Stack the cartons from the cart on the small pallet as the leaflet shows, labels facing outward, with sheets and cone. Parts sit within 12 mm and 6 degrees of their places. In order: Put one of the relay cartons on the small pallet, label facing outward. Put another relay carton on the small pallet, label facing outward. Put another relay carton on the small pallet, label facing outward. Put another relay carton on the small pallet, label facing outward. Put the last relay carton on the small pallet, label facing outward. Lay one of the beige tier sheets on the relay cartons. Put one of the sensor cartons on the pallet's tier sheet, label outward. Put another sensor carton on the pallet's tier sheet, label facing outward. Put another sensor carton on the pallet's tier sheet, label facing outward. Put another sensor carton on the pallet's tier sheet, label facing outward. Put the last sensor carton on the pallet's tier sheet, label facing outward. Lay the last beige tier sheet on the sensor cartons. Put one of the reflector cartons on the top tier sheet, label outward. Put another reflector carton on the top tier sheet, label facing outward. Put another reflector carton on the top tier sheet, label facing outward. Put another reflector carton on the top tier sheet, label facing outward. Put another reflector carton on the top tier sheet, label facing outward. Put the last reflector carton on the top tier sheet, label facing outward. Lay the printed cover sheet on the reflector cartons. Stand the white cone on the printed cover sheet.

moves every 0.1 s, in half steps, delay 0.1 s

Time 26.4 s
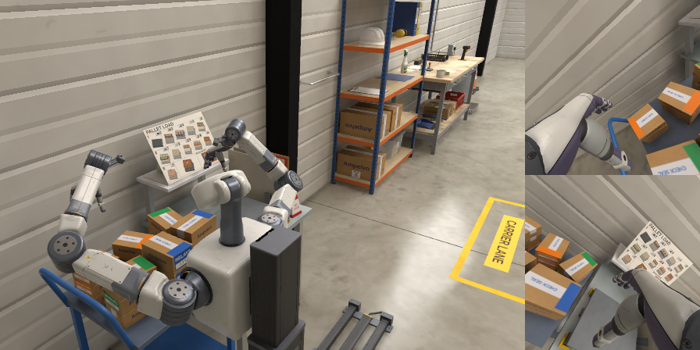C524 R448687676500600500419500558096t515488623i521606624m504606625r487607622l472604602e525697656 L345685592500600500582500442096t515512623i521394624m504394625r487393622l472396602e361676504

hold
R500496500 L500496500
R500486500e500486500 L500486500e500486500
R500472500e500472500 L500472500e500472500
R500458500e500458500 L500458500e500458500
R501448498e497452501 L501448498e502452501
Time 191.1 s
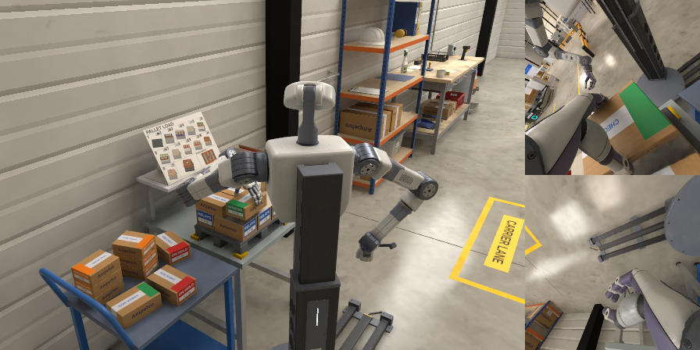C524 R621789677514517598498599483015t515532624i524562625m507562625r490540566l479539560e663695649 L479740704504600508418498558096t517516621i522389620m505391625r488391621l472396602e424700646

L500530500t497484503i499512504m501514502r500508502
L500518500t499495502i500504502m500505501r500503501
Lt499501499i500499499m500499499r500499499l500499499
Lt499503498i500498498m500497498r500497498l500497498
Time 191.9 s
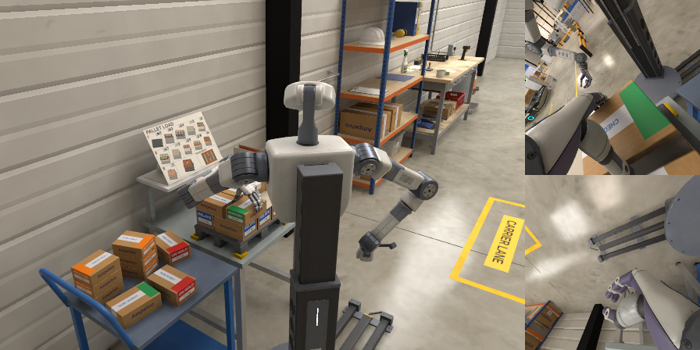C524 R621789677514517598498599483015t515532624i524562625m507562625r490540566l479539560e663695649 L478747704503600508419498559096t516521618i522384617m504386622r488387618l472391599e425702645

Lt499501499i500502502m500498498l500496498
L501496498504500505500t499500500
L504492498509498512500i500501501
L504488498514498520500
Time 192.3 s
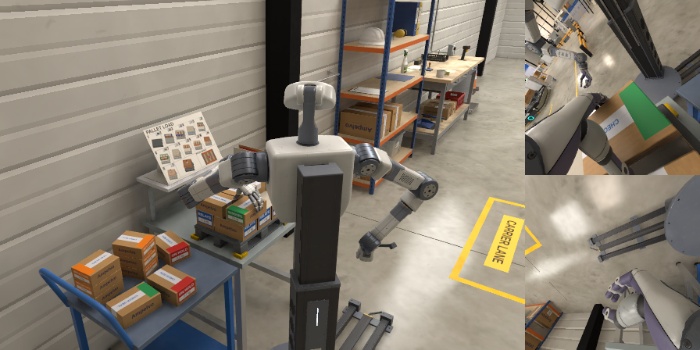C524 R621789677514517598498599483015t515532624i524562625m507562625r490540566l479539560e663695649 L479747704502600508419497559096t515522617i522385618m504384620r488383616l472387596e425702645

L504488498515498521500
L496490502511500516500e498498499
L490494508506500509500
L482498515502500504500m500501500
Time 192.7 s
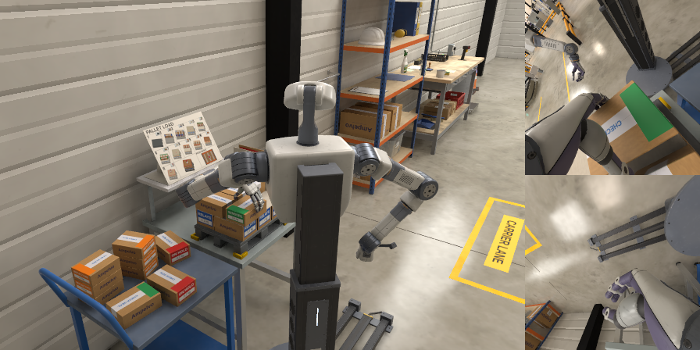C524 R622789677514517598498599483015t515532624i524562625m507562625r490540566l479539560e663695649 L478745704489598517420481557096t515522618i522385619m504383620r488383616l472388597e423700645

L478498517i499502501
L483500513
Li499503501
Lm499501500
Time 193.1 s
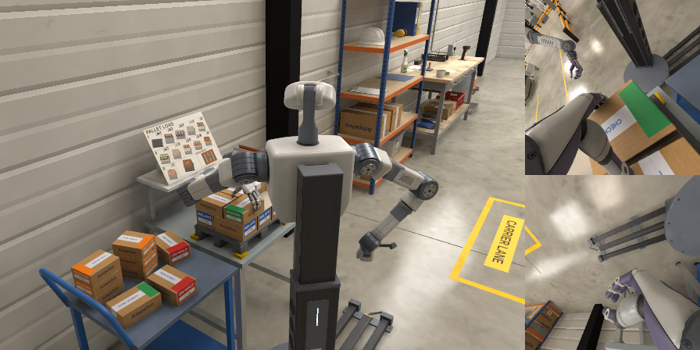C524 R622789677514517598498599483015t515532624i524562625m507562625r490540566l479539560e663695649 L475744706488598518420479557096t515522618i521383618m504384620r488383616l472388597e423700646

L497500501i500504502
Li500504502
L500488500t500505497i500497497m500494495r500495496l500495496
L505466496t500506496i500496496m500493494
L501450491i501495495m500494495
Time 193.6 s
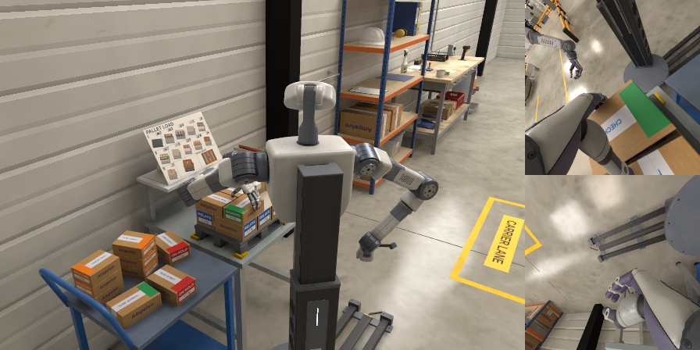C524 R622789677514517598498599483015t515532624i524562625m507562625r490540566l479539560e663695649 L475744706488598518420479557096t515523618i521383618m504383619r488382615l472387596e423699646

L491446480t499502498i500497498m500498499l499496497
L466454463500502500500t500501499
L441460443498504499500
L418474424498504496500m500501501l500499499
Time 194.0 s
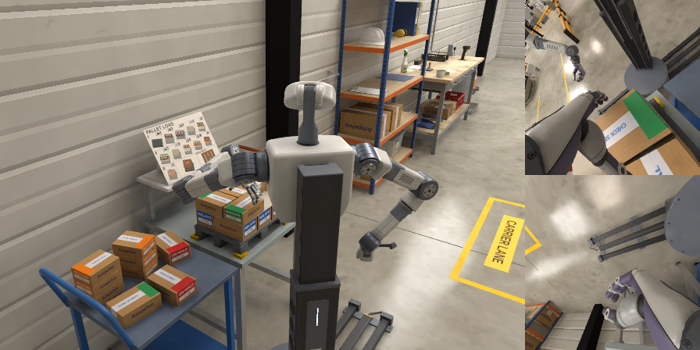C524 R622789677514517598498599483015t515532624i524562625m507562625r490540566l479539560e663695649 L473734703488597519421479557096t515528614i521379614m504377615r488378612l471382592e420696644

L406490412498504496500
L401510409498504496500
L400530410498506496500
L402546414496506495500
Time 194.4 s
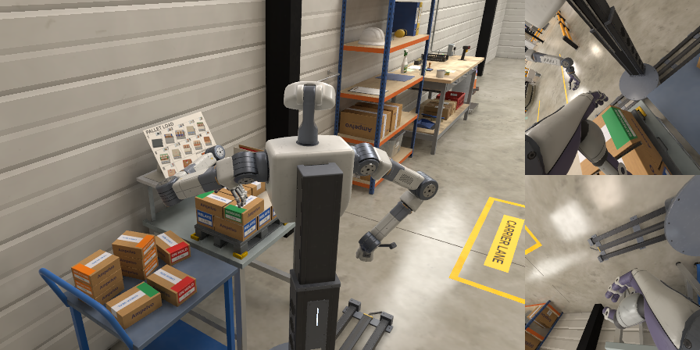C524 R621789677514517598498599483015t515532624i524562625m507562625r490540566l479539560e663695649 L456731686490598518422481559096t515528614i521379614m504378615r488378612l471381591e407688625

L406556416496506495500
L409562418498504496500
L410566417498504496500
L411566415496504495500
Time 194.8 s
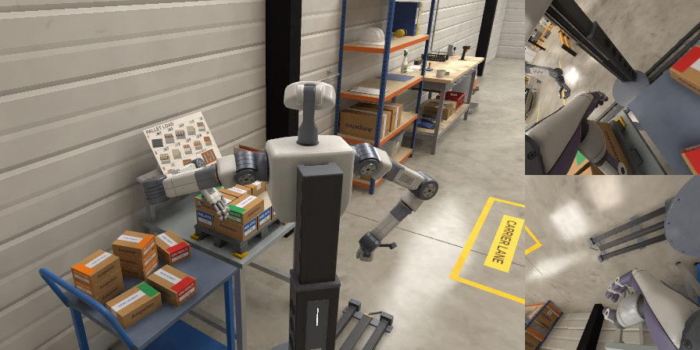C524 R621789677514517598498599483015t515532624i524562625m507562625r490540566l479539560e663695649 L437742670494598517424485563096t515528614i521379614m504378616r488378612l471381591e400675605

L411562415496504495500
L412560413498504496500
L413558409498504496500
L414554407497502493500
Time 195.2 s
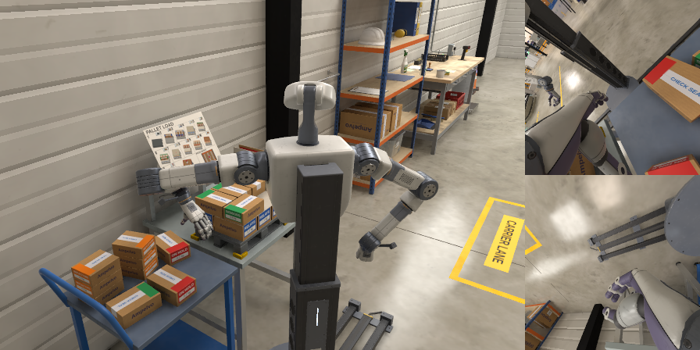C524 R622789677514517598498599483015t515532624i524562625m507562625r490540566l479539560e663695649 L419754653498599515425488565096t515528614i521379614m504378616r488378612l471381591e398663596

L415548405
L415546401498502496500
L420540397498502496500
L419536394498500496500
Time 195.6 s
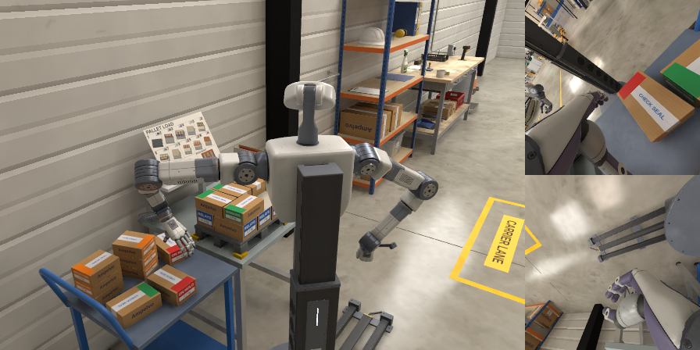C524 R621789677514517598498599483015t515532624i524562625m507562625r490540566l479539560e663695649 L403764634501599513425492566096t515528614i521379614m504378616r488378612l471381591e398656593

L422530391498500496500
L423524389498500496500
L425516386
L426510387497500498500
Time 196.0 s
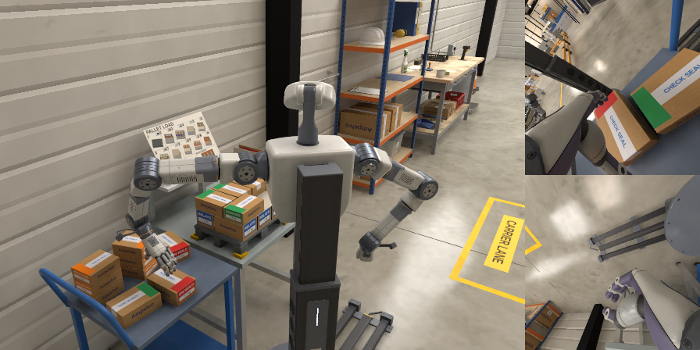C524 R621789677514517598498599483015t515532624i524562625m507562625r490540566l479539560e663695649 L387771612504599512425495566096t515528614i521379614m504378616r488378612l471381591e398655593

L432508390497500498500
L442510403
L456514423498498499500
L471512452
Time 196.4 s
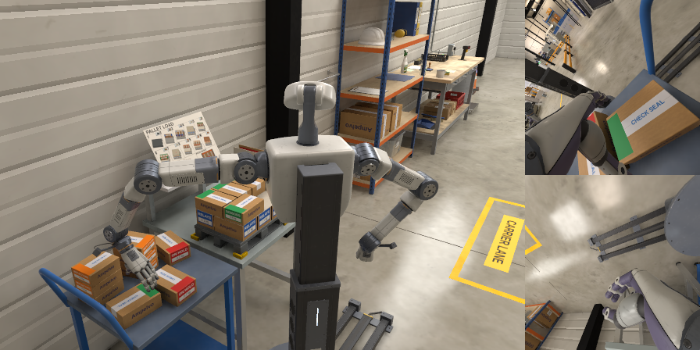C524 R622789677514517598498599483015t515532624i524562625m507562625r490540566l479539560e663695649 L374773591506599511425497566096t515528614i521379614m504378616r488378612l471381591e398658592

hold
L496500495
hold
L500500500
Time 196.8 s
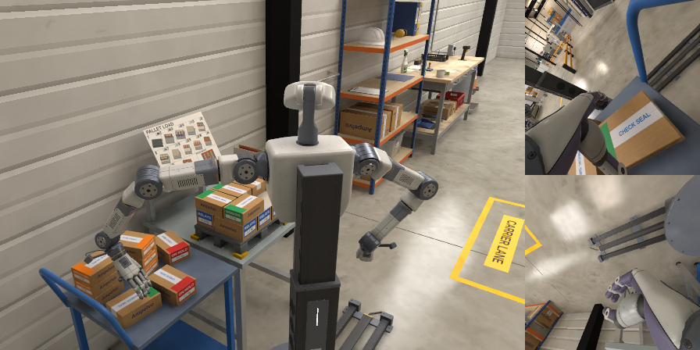C524 R621789677514517598498599483015t515532624i524562625m507562625r490540566l479539560e663695649 L370774585506599510424498565096t515528614i521379614m504378616r488378612l471381591e399662591

L500504500
L502524501
L501544503501500498500
L501554503
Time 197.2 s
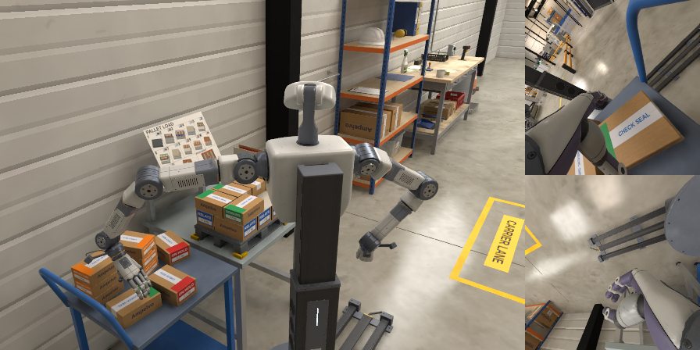C524 R622789677514517598498599483015t515532624i524562625m507562625r490540566l479539560e663695649 L370775585506599510424498565096t515528614i521379614m504378616r488378612l471381591e399663591

L499552502
L500548500
L500542500
L500526500
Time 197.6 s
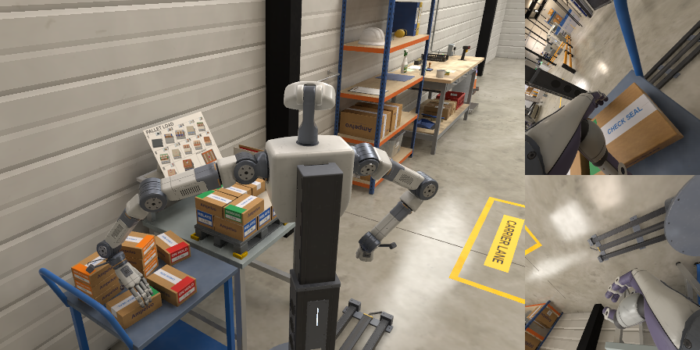C524 R621789677514517598498599483015t515532624i524562625m507562625r490540566l479539560e663695649 L370786585507599511424498565096t515528614i521379614m504378616r488378612l471381591e401676591

hold
L500502500
Lt500496502i500504503m500505503r500505504l500504504
Lt500495503
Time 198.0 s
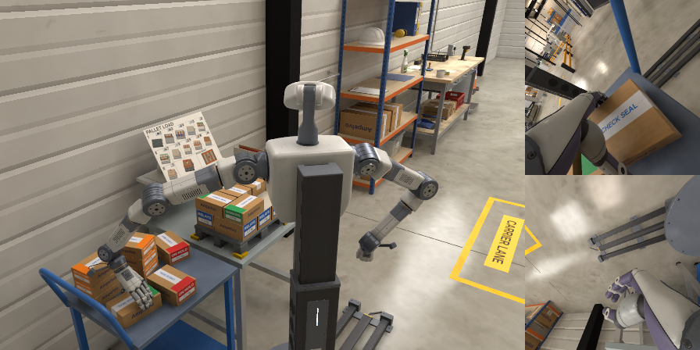C524 R622789677514517598498599483015t515532624i524562625m507562625r490540566l479539560e663695649 L370789585507599510424498565096t515528614i521379614m504378616r488378612l471381591e402680592

Li500504503m500505503r500506504l500504504
Li500504503m500504503r500506504l500505504
Li500504503m500504503r499506504l500505504
Lt500498501i500501500m500504503r499506503l500505504
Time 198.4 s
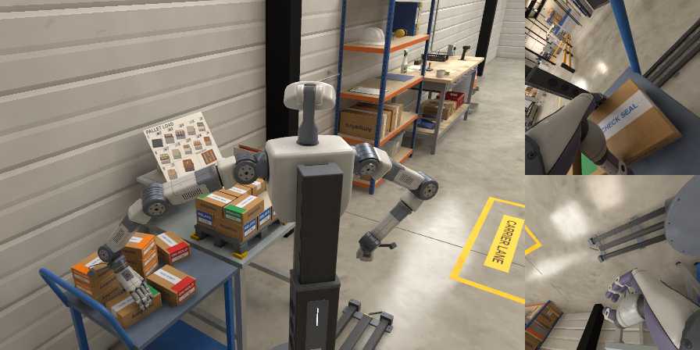C524 R622789677514517598498599483015t515532624i524562625m507562625r490540566l479539560e663695649 L370789585507599510424498565096t515523617i521383618m504385620r488386618l472388596e402680592

Lt500497502i500499499m500504503r500507503l500505503
Lt500496502m500505503r500506502l500504503
Lt500496503m500505503r500501500l500506504
Lt500501500m500501500r500501500l500501501
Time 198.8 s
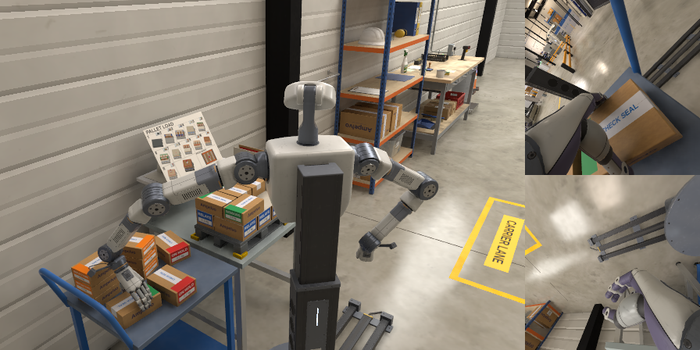C524 R622789677514517598498599483015t515532624i524562625m507562625r490540566l479539560e663695649 L370789585507599510424498565096t515520619i521383617m504389623r487390620l472393600e402680591

Lt500489503i500506502m500504500r500503501
Lt501475506i500512505m500508501
Lt501465506i500517506m500511502r500506502l500499499
Lt501470505m500513502r501508502
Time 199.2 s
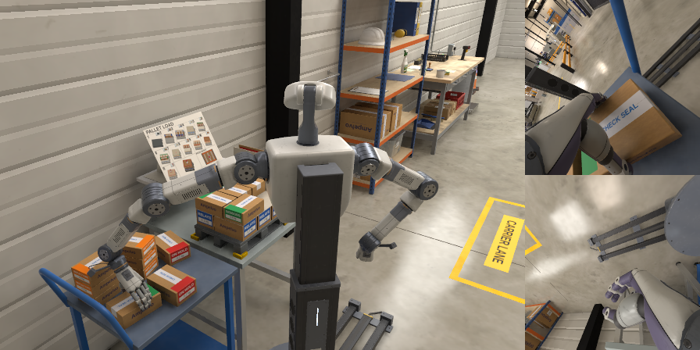C524 R622789677514517598498599483015t515532624i524562625m507562625r490540566l479539560e663695649 L370789585507599510425498566096t515516620i521387619m504389623r487389620l472394601e402680592

L500500500500500500500t500469504i500516505m500515502r501509502l500501501
hold
hold
L501482498r500507502
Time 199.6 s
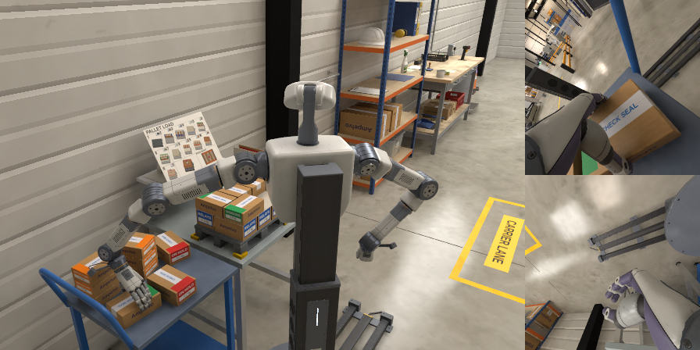C524 R622789677514517598498599483015t515532624i524562625m507562625r490540566l479539560e663695649 L370789585507599510425498566096t516514621i521388619m504390623r487390620l472396602e402680592

L498462499
L484438499
L472420504500498500500t496472503m501515502r501509502
L465406511500496500500
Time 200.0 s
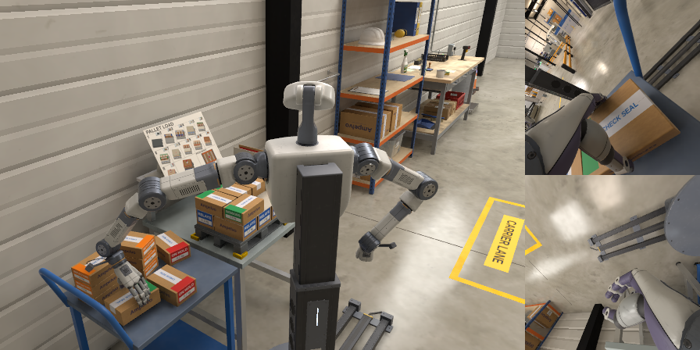C524 R621789677514517598498599483015t515532624i524562625m507562625r490540566l479539560e663695649 L368782585507599510425498566096t518513622i521387619m503389623r487389620l472395602e400673591

L468404522
L482410536500498500500t494473502m501517502
L503418549500498500500
L528428564
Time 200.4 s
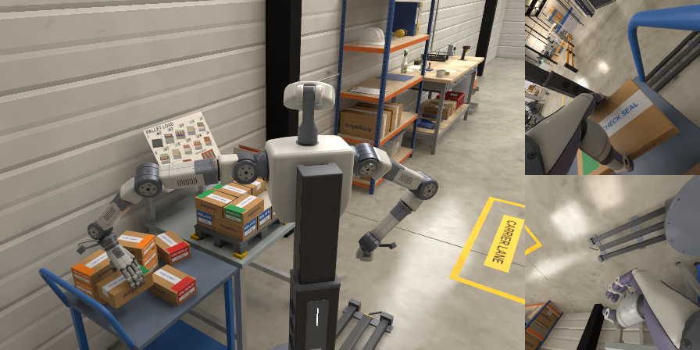C524 R621789677514517598498599483015t515532624i524562625m507562625r490540566l479539560e663695649 L363764590506599511423498564096t518512622i521386618m503388623r487389619l472395602e398660592

L548436579500498500500
L566448595t492475502
L576460601
L585468606
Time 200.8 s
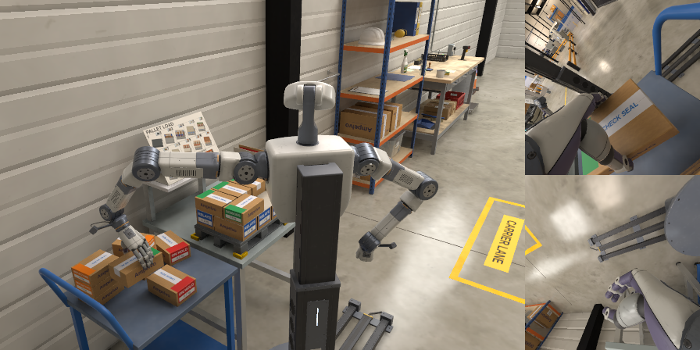C524 R621789677514517598498599483015t515532624i524562625m507562625r490540566l479539560e663695649 L373753606506599510423498563096t517512622i521386618m503388623r487388619l472395602e398645593

L586474604t493475502r502512503
L589476604e498508499
L589476604
L590470602
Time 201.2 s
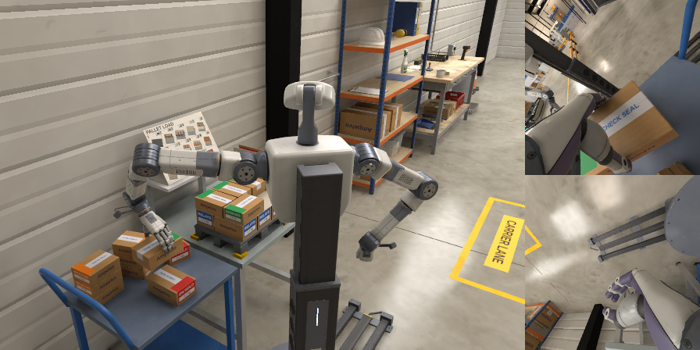C524 R621789677514517598498599483015t515532624i524562625m507562625r490540566l479539560e663695649 L390749627506599510423498563096t515511622i521387619m504388623r488388619l472395602e399642593

L589466599
L590456598501498498500t495476502m502518502r501513504
L591448593501496498500
L589438588500494500500
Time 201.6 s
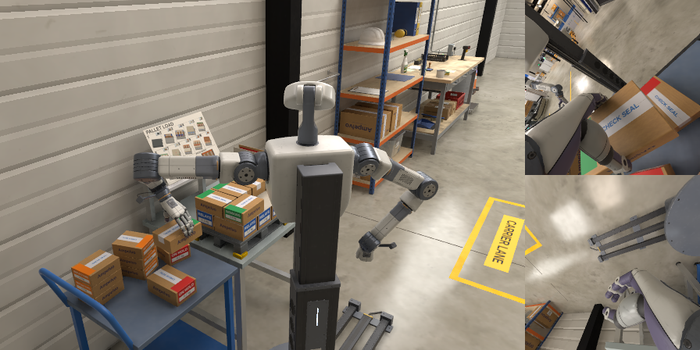C524 R621789677514517598498599483015t515532624i524562625m507562625r490540566l479539560e663695649 L408742647506599510422498563096t515512622i521387619m504388623r488388619l472395602e398649594

L590432583500494500500
L590428579500494500500t495477502r500515504
L593428578501494498500
L595436579501492498500
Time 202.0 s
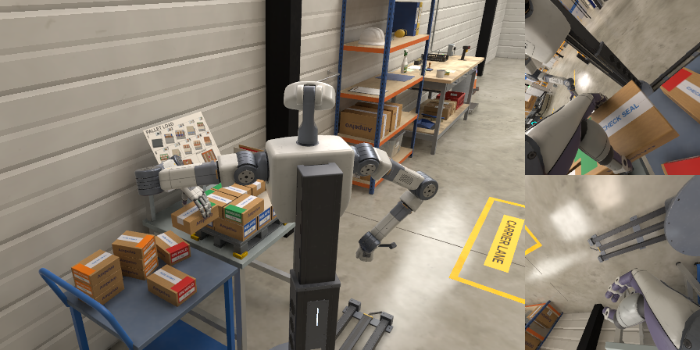C524 R621789677514517598498599483015t515532624i524562625m507562625r490540566l479539560e663695649 L425729663505599510420498560096t515512622i521387619m504388623r488388619l472395602e398663597

L598444581500492500500
L601452583500492500500
L605458585500492500500e535562611
L606466587t495478502r500516504e536534614
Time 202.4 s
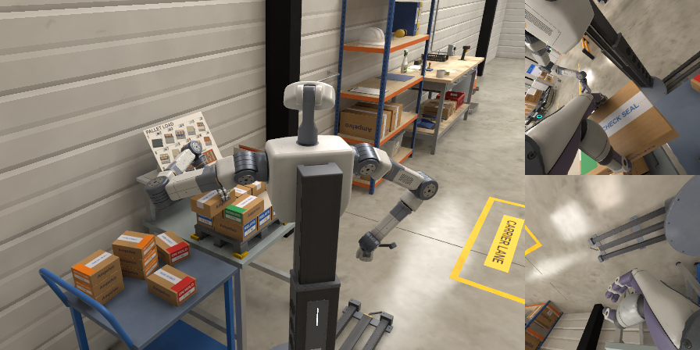C524 R621789677514517598498599483015t515532624i524562625m507562625r490540566l479539560e663695649 L445719679505599511417498556096t515512622i521387619m504388623r488388619l472395602e402682612

L604472587501496498500e542524615
L602476591501496498500e546508615
L601480592e554502615
L598482596
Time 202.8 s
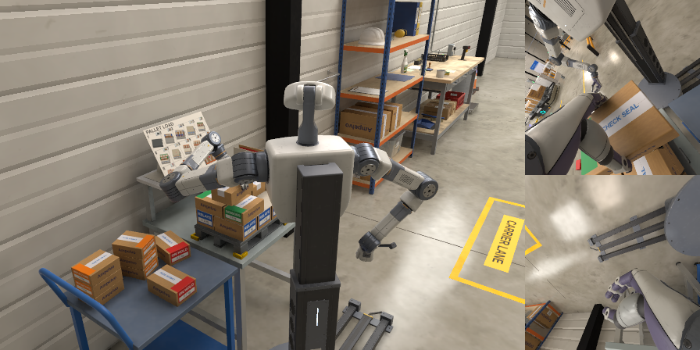C524 R621789677514517598498599483015t515532624i524562625m507562625r490540566l479539560e663695649 L465714697505599511415499553096t515512622i521387619m504388623r488388619l472395602e411688635

L596488596t496478502m501518502r501516504
L595496598503502499500
L594506600503504499500
L591520600503506499500t496478502r500517504
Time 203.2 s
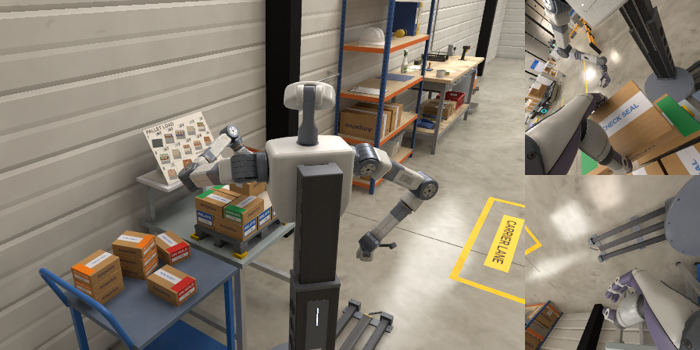C524 R621789677514517598498599483015t515532624i524562625m507562625r490540566l479539560e663695649 L484713716505599511416498554096t515512622i521387619m504388623r488389619l472395602e425688657

L586534597503506499500
L577546585
L566552571500504500500
L547546553
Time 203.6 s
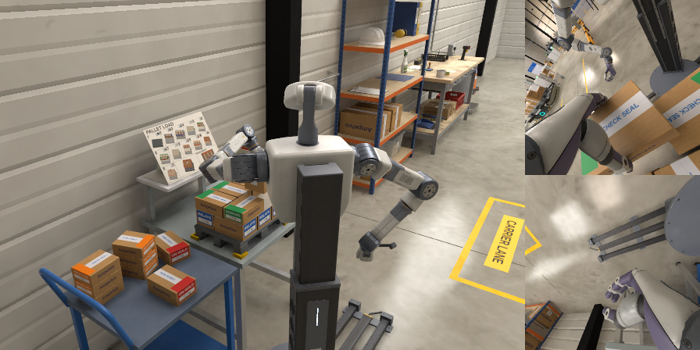C524 R622789677514517597498599483015t515532624i524562625m507562625r490540566l479539560e663695649 L501720735505599510417498556096t516512622i521387619m504389623r487389619l472395602e445686674

L534538537503504499500
L515520518
L506508506m501519502r501517505
hold
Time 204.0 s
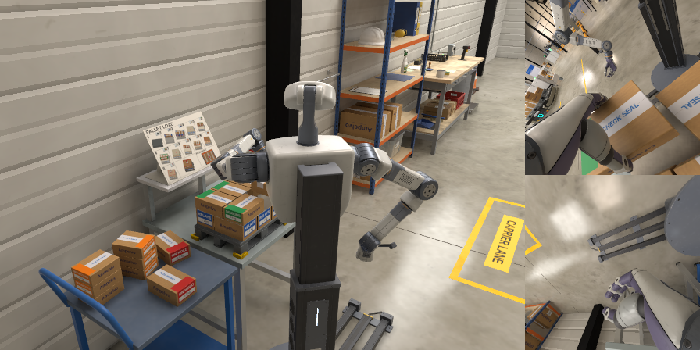C524 R622789677514517598498599483015t515532624i524562625m507562625r490540566l479539560e663695649 L507727741505599511419498558096t516512622i521387619m504389623r487389619l472395602e457685679

hold
Lr501520505
L497504501
L492518502497502501500
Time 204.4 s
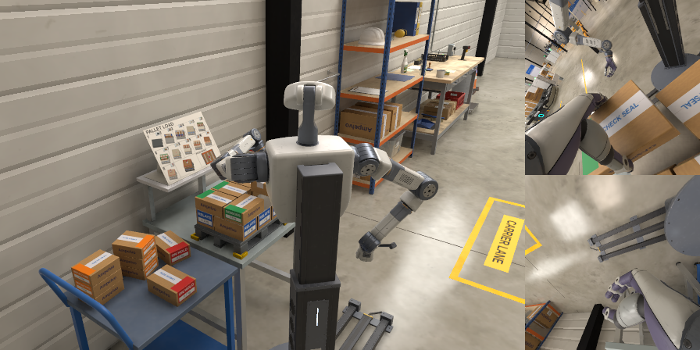C524 R621789677514517598498599483015t515532624i524562625m507562625r490540566l479539560e663695649 L507728741506599511419498558096t517512622i521388619m504389624r487389620l472395602e457685679

L489538503
L490554501t493477502
L494562499500502500500
L495560497
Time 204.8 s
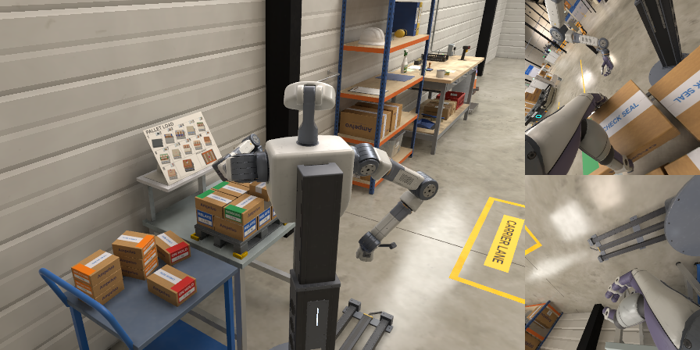C524 R621789677514517598498599483015t515532624i524562625m507562625r490540566l479539560e663695649 L505737742505599510419499559096t517513622i520388619m504389624r487390621l472395602e459686679

L496550495
L496538495
L499524497t496489502i500507503m501509502r501509503
L501512498t500499500i500500501m500499500r500500501
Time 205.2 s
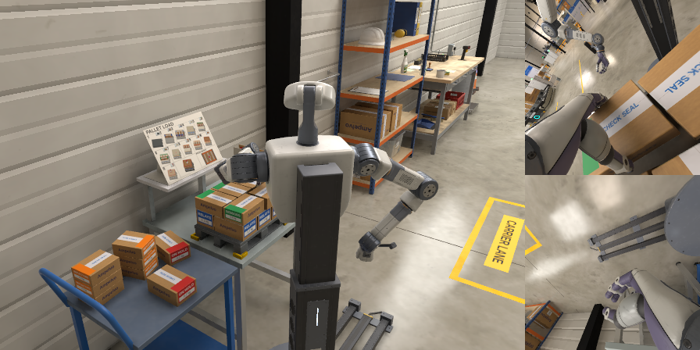C524 R621789677514517598498599483015t515532624i524562625m507562625r490540566l479539560e663695649 L504747741505599510420499559096t517513622i520388619m504389624r487390621l472395602e461690678

Lt500502499i500498499m500498499r500498499l500498498
Lt500504497i500497497m500497497r500497498l500496497
Lt499502499i500499498r500497498
Lt499501499r500499499
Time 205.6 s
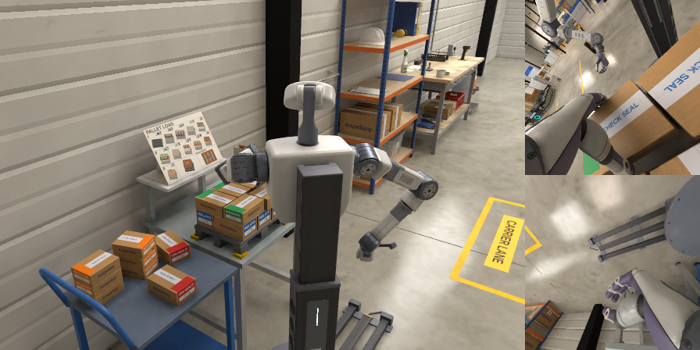C524 R621789677514517598498599483015t515532624i524562625m507562625r490540566l479539560e663695649 L504747741506599510420499559096t518517620i520384617m504386622r487386619l472393600e461690678

Li500502501
Li500505503
L500498500502500504500i500506504
L501494498506498509500
L502490497510498513500i500504502
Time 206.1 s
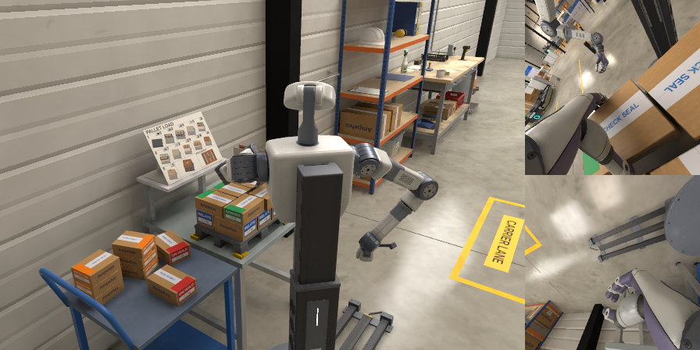C524 R621789677514517598498599483015t515532624i524562625m507562625r490540566l479539560e663695649 L504747741505599510420498559096t517518619i520386618m504385621r487386619l472391599e461690678

L502488497515498518500i500505502
L500488500515500518500
L495490504510500513500i500504502
L487494510506500509500i500504502
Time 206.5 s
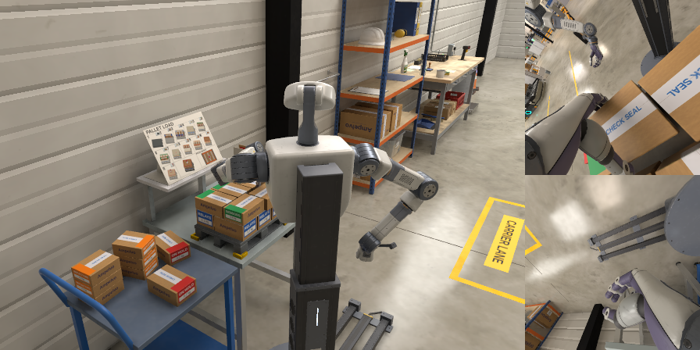C524 R621789677514517598498599483015t515532624i524562625m507562625r490540566l479539560e663695649 L504745741494598519420484558096t517518620i521388620m504385621r487386619l472391599e456691677

L481498516i500505502
L481500516
Li500506502
hold
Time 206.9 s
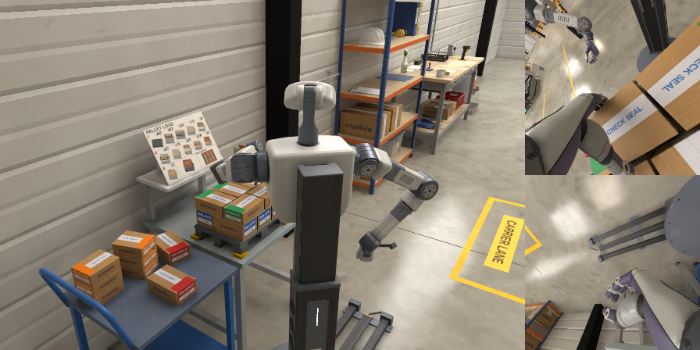C524 R622789677514517598498599483015t515532624i524562625m507562625r490540566l479539560e663695649 L502744743490597521421480557096t517517620i521388620m504385621r487386619l472391599e456689677

hold
R502496485 L501482498t500502499i500500499m500493495r500492494l500492494
R505492468 L504462498t498509495i500495496m500492494r500494495l500490492
R508486449 L504448498498500496500t500509495i500492494m500494495r500494495
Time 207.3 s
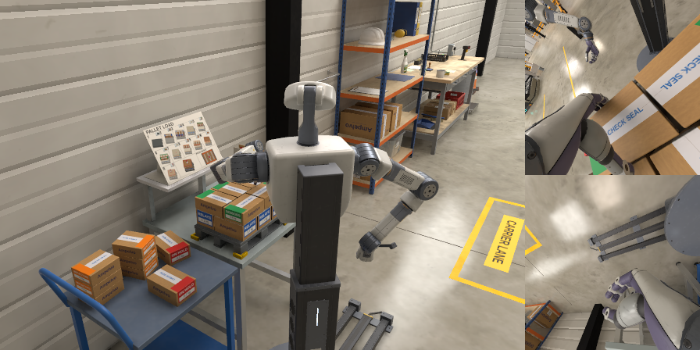C524 R622789676514517598498599483015t515532624i524562625m507562625r490540566l479539560e663695649 L501744743490597521421480557096t517518619i521389620m504384620r487384618l472390598e456689677

R509484440 L504452498494500491500t498507496i500491495r500497497
R510486442 L501464498490500487500t499503498
R509490454 L499472502487502483500t499502499
R504494474 L496482502488502481500i500499500
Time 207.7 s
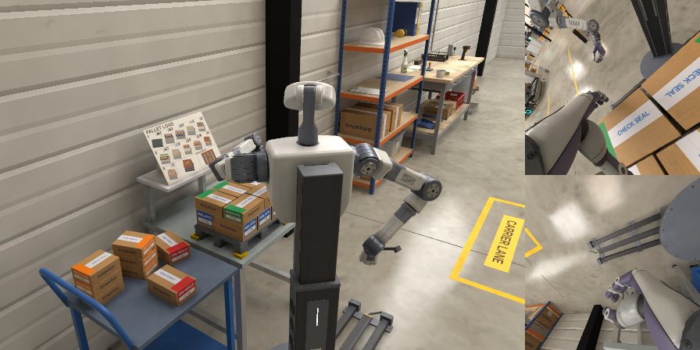C524 R623786665514517598498599483015t515532624i524562625m507562625r490540566l479539560e665695645 L502734743495598518420486558096t515527615i521380614m504378615r487378612l472382591e455686678

L498488503489502484500
L499494502494500491500
L502496501498500496500
hold
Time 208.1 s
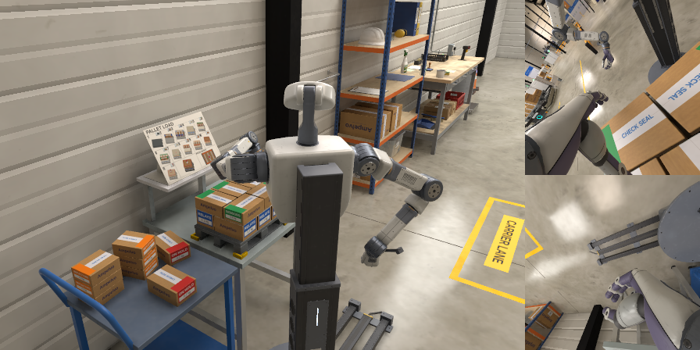C524 R624785662514517598498599483015t515532624i524562625m507562625r490540566l479539560e666695643 L502732743506599511420498559096t515528614i521379614m504378615r487378612l472382591e457684679

hold
hold
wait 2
L499502502
hold
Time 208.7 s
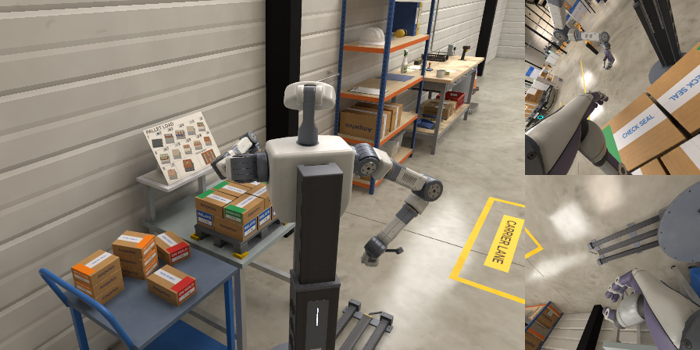C524 R624785662514517598498599483015t515532624i524562625m507562625r490540566l479539560e666695643 L502731743506599511420499559096t515528614i521379614m504378615r487378612l472382591e457684679

hold
hold
R500496500e499496506 L500496500
R500488500e499488506 L500488500e503492499
R500474500e498474503 L500474500e503478499
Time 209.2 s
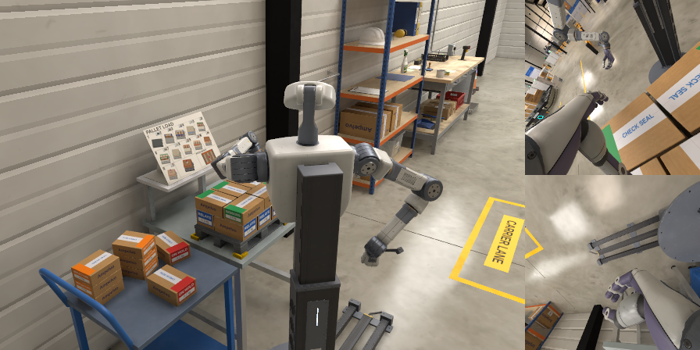C524 R624785662514517598498599483015t515532624i524562625m507562625r490540566l479539560e666694644 L502731743506599511420498559096t515528614i521379614m504378615r487378612l472382591e457684680

R500460500e500460500 L501460498e503464499
R500448500e503450499 L501448498e500452500
R500442500e506446499 L501442498e497450501
R500446500e503448499 L500446500e497452501
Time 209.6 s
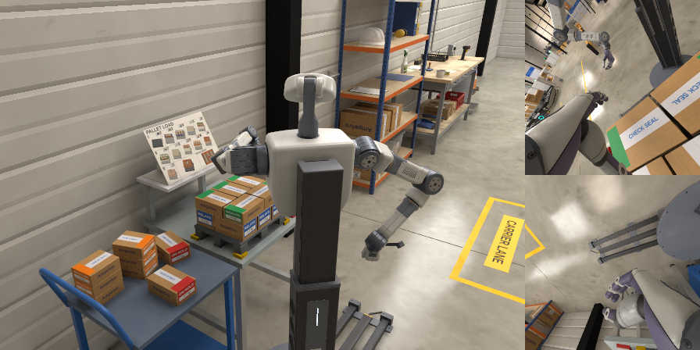C524 R624776662514517598498599483015t515532624i524562625m507562625r490540566l479539560e666687644 L502723743506599511420498559096t515528614i521379614m504378615r487378612l472382591e457678679

R500452500e500452500 L499452502e500452500
R500454500e500454500 L499454502e500452500
R500456500e500456500 L500456500e500454500
R500456500e500456500 L500456500e500456500
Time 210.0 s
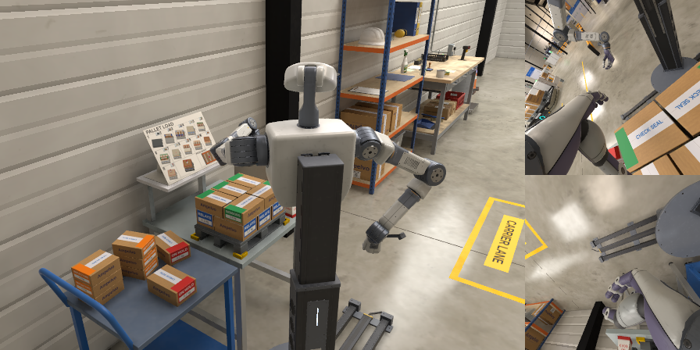C524 R624766662514517598498599483015t515532624i524562625m507562625r490540566l479539560e666677644 L502713743506599511420498559096t515528614i521379614m504378615r487378612l472382591e457668680

R500456500e499456502 L500458500e500456500
R500456500e500456500 L500456500e500456500
R500456500e500456500 L500456500e500456500
R500456500e500456500 L500454500e500456500
